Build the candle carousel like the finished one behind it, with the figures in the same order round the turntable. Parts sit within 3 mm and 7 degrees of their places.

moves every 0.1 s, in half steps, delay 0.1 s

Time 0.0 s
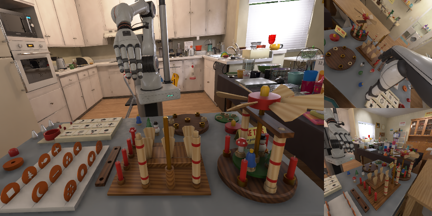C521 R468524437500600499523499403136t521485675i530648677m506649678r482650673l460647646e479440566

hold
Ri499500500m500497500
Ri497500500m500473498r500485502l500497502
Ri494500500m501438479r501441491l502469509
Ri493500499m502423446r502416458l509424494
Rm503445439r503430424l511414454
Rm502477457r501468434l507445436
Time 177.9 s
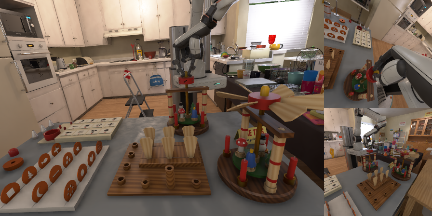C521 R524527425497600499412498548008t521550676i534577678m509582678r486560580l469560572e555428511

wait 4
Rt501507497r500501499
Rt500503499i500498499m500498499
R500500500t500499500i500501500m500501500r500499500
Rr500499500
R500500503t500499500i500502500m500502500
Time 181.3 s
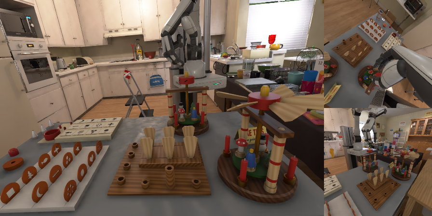C521 R522514407534594504408534479032t521540676i534593678m509594678r486557593l470556584e548426516

R491546452484438491500
R493548454481440497500
R497548455479442500500
R497552455475442504500
R497556455474444509500
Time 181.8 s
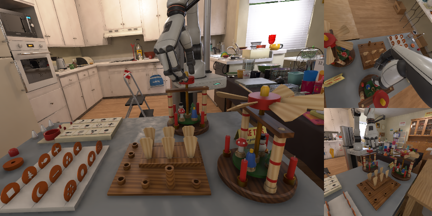C521 R520526393533594512439531428032t521540676i534593678m509594678r486557593l470556585e543430508

R498562453474446514500
R501568450472446520500
R503580452473450524500
R500590455478456528500
R502588467485468524500
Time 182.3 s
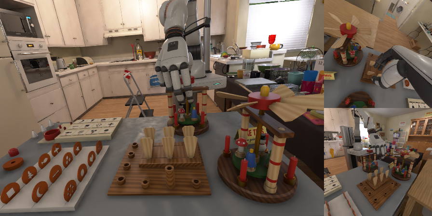C521 R518544379511599504480506402032t521540676i534593678m509594678r486557593l470556585e540435498

R503576484491482513500
R503562497495492506500
R503556503
R503548503
R502540504
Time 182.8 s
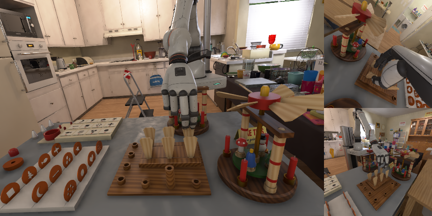C521 R517563375501600499493499400032t521540676i534593678m509594678r486557594l470556585e538441491

R500526503500500500500
hold
R502498501
hold
hold
hold
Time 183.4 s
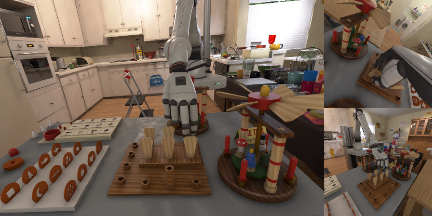C521 R518567375501600499493499400032t521540676i534593678m509594678r486557593l470556585e538442489

hold
R502498501
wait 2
Ri500499500m500499500
Rt500504500i500495500m500495500
hold
Ri500495500m500495500
Rt500503500i500495500m500495500
Rt500503500i500495500m500495500
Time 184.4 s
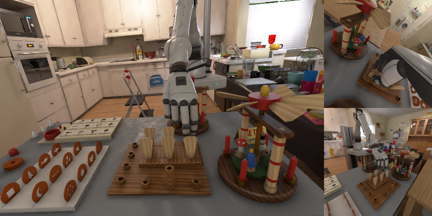C521 R518568375501600499493499400022t521544676i534587678m509587678r486557593l470556585e538442489

Rt500503500i500494500m500495500
Rt500503500i500494500m500495500
Rt500503500i499494500m500495500
Rt500504500i499494500m500495500
Rt500504500i500494500m500495500
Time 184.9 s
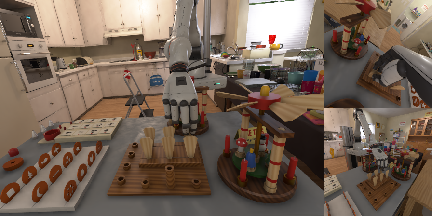C521 R518568375501600499493499400008t522549676i533577678m509579678r486557593l470556585e538442489

Rt500504501m500495500
Rt500504501m500496500
Rt500505500
Rt500503498i499497499m500499499
Rt500506497i499495498m499497498r500500497l500500498
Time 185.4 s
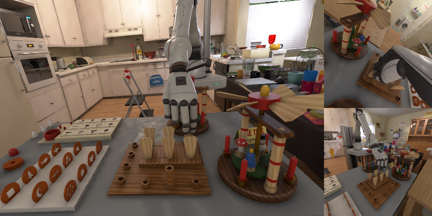C521 R518567375501600499493499400000t522553677i534574679m509575678r486557593l470556585e538442489

Rt501510496i498493497m499495497r500500496l501500496
R500484503i499495498r500500496
R500464503m500496498r500500496l501501496
R499442507500504494500r500500496l501501496
R495426512501510487500r500500496
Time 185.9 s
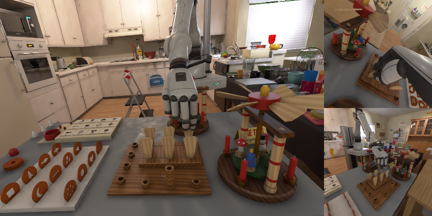C521 R518561376502600499492499400000t522553676i534572678m509574677r486557587l470557579e538439492

R488410529503520479500r500501496l500501497
R481398549503530466500r499501496l500501497
R473400567504538459500
R471408576505540451500r499501497l500501497
R471418578507542450500
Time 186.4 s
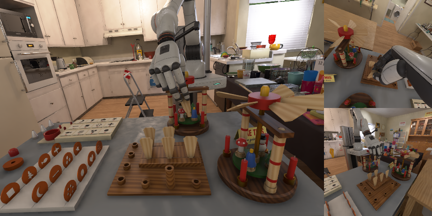C521 R514535389533594495465508407000t522553676i534572678m509574677r486558582l470558574e539430510

R472428577505542451500
R475434580507542450500r500502499l500501499
R475442580507540450500
R474446581507540450500
R473450585507540450500r499502499
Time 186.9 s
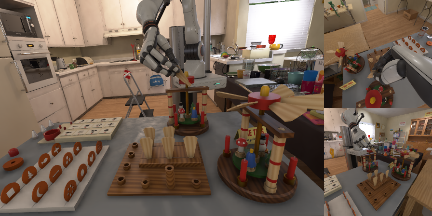C521 R508517410567571477440533427000t522553676i534572678m509574677r486560580l469560573e542424527

R475460590505540451500
R472468595505540451500
R472488595506536454500
R472508595506534454500
R477522578505528461500
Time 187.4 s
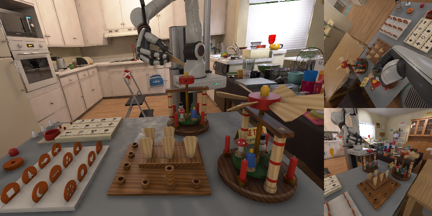C521 R502510433578539451438562452000t522553676i534572678m509574677r485561580l469560572e548422539

R482528556504522471500
R488532538503514481500
R492532530503510484500
R492538533502512483500
R487552545503518479500
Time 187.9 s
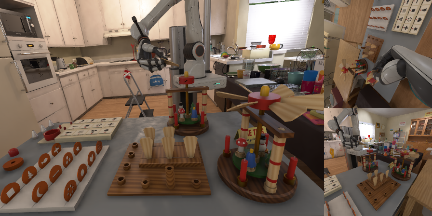C521 R498517445575524438445575463000t522553676i534572678m509574677r485561580l469560572e546422539

R489564546504520477500
R493568542503518479500
R501556523502512486500
R509540505501506493500
R510520495501502498500
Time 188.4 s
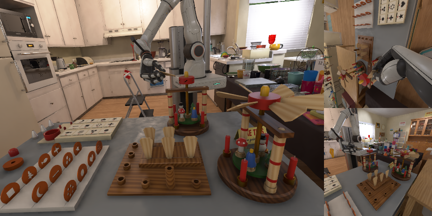C521 R496532452569513429454584471000t522553676i534572678m509574677r485561580l469560572e536424536

hold
R503500500
hold
hold
hold
hold
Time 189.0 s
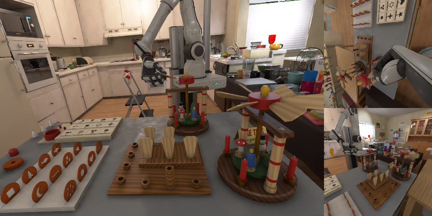C521 R497533452569513429454584471000t522553676i534572678m509574677r485561580l469560572e536424536

R501500498
hold
hold
R504500495
R508500488498498499500
R509500487
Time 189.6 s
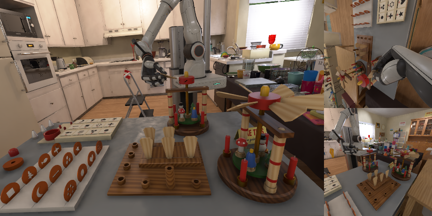C521 R497533450569513429454584471000t522553676i534572678m509574677r485561580l469560572e536424535

R509500487498498499500
R509500487
R509502487498500499500
R511502491
R512502492
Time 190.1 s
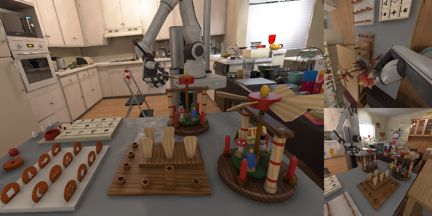C521 R500534447570511430456584469000t522553676i534572678m509574677r485561580l469560572e535424534

R511502491
R511502491
R507500495
hold
hold
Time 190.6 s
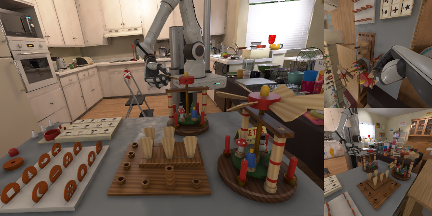C521 R502534445570511430456584469000t522553676i534572678m509574677r485561580l469560572e536424534

hold
R507500495
R512500489
R513496488502500501500
R512494489
R510498495
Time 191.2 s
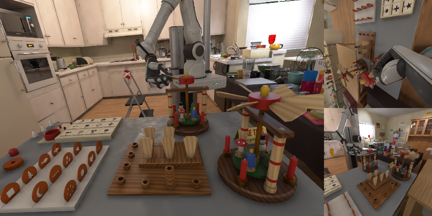C521 R504534443570512430455584470000t522553676i534572678m509574677r485561580l469560572e538424534

R503506500497500497500
R500508503495500496500
R500508503494500495500
R503508503494502495500
R503508503494504495500
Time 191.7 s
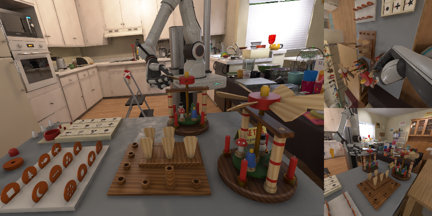C521 R505535443570507429458584467000t522553676i534572678m509574677r485561580l469560572e534425532

R503506503494504495500
R502504504494504495500
hold
hold
hold
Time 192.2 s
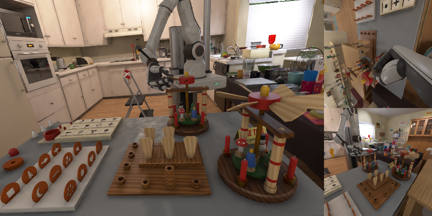C521 R505536444568501427460584464000t522553676i534572678m509574677r485561580l469560572e531426532

R501500498t501507498m500498499
R503500497t500503500i499499500m500499500
Rt500499500i500501500m500501500
R502500501t500499500i500501500m500501500
Rt500498500i500502500m500502500
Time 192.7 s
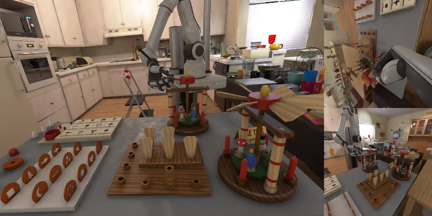C521 R505537443568501427460584464002t521552677i534574678m509575678r485561580l469560572e531426531

R497498503t500498500i500503500m500503500
R487498515t500494500i500507500m500507500r500499502l500499502
R473500527t500493500i500513500m500510500r500500505l500500504
R464500535t500496500i500510500r500498505l500498505
R461500538m500505500r501495506l502497508
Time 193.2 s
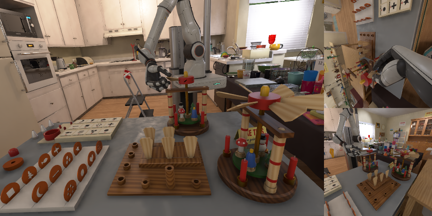C521 R500537449568502427460584465019t521545677i534585678m509585678r485560584l468559576e528426533

R465498531500498500500t500501500r501497506
R473494516500496503500r500498505l501500504
R482482487501492508500r500500503l500500503
R489470458498488514500r500500503
R495458427497480524500
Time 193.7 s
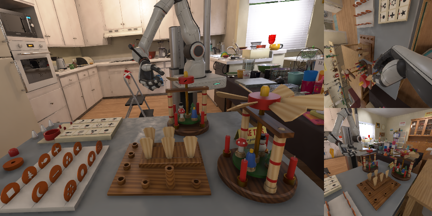C521 R493533449572506431457582462020t521546677i534587678m509587678r486556591l469556584e527427533

R499448404498474536500r500501502l501499501
R504440392496468544500
R510438389495464549500
R513442391496462550500r500500501
R513444397495462551500
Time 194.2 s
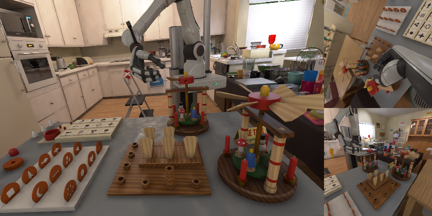C521 R494520422582536456444560443020t521546677i534587678m509587678r486557593l470555585e531427526

R514448403495464551500
R515448401494464553500
R518460401495462551500
R518478404493462550500
R519504405493462550500
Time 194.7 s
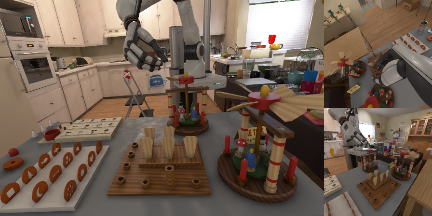C521 R497511396567572483448531421020t521546677i534587678m509587678r486557594l470555585e531430515

R520530414493464550500
R519560429493464550500
R518582446493464550500
R516602464493462550500
R514612475493464550500
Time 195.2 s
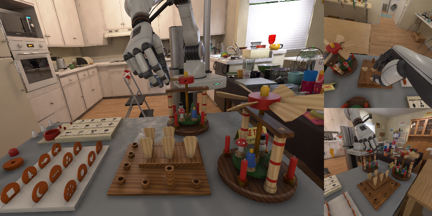C521 R500529379531595499471508405020t521546677i534587678m509587678r486557594l470555585e531436500

R512618486494468546500
R511612494494472537500
R507596501496480526500
R502574504497490516500
R500558506
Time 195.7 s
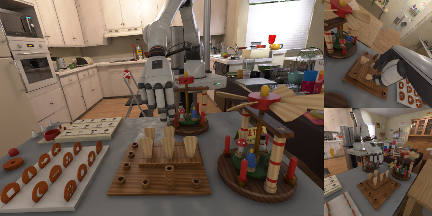C521 R500556376501600500492500400020t521546677i534587678m509587678r486557594l470555585e532441492

R500552506
R502546504
R500536503
R500518503
hold
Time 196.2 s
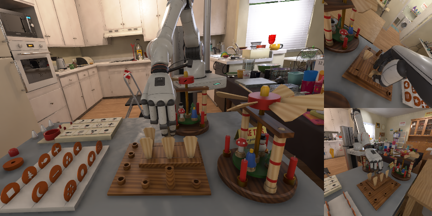C521 R500568376501600500492500400020t521546677i534587678m509587678r486557594l470555585e530445488

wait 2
R502498501
Rt500505500i500495500m500495500
hold
Rt500505500i500495500m500495500
Rt500505500i500495500m500495500
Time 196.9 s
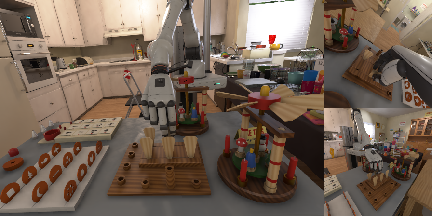C521 R500568376501600499492499400011t521550677i534582678m509583678r486557594l470555585e530445488

Rt500504500i500495500m500495500
Rt500504500i500494500m500495500
Rt500505500i500494500m500495500
Rt500505500m500495500
Rt500503499i499499499m500499499r500500499
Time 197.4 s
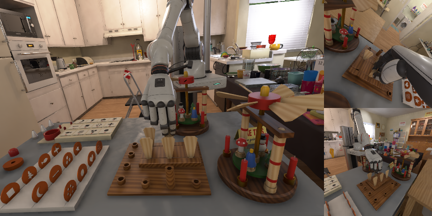C521 R500568376501600499492499400000t521554677i535575679m509576678r486557594l470555585e530444488

Rt501507497i498498498m499498498r500501497l500501497
Rt501511495i498496497m499497497r500500496l501500496
Rt501510496r500500496l501501496
Ri499494498m500496498r499500496l501501496
Rt501509498r499500496l501501496
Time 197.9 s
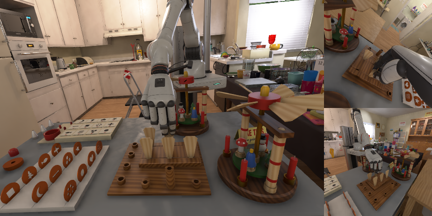C521 R500568376501600499492499400000t521556676i533576678m509576677r486557589l470556581e530445488

R500486503i499495499r500501496
R500470503r500501496l500501497
R499458504501500498500r500501496l500501497
R496456510505502494500
R488456519512508484500t501509497r500501497l500501497
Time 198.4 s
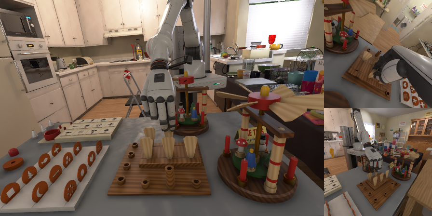C521 R500561377502600500492500400000t521556677i534576678m509576677r486558583l470558575e531442491

R482458530518512473500
R476456540525516463500r499502498l500501498
R475458544530518457500
R473462543534520452500
R474466541535522451500r500502499
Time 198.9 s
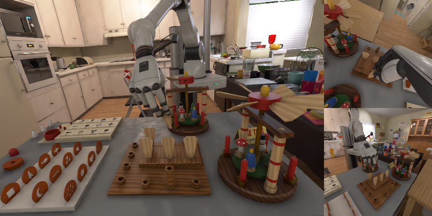C521 R497550387533593518482524405000t521556676i534576678m509576677r486560580l469559573e523446491

R477472538531520455500
R481476534529516461500
R485480529526514464500
R486480531525514463500
R483478538527516460500
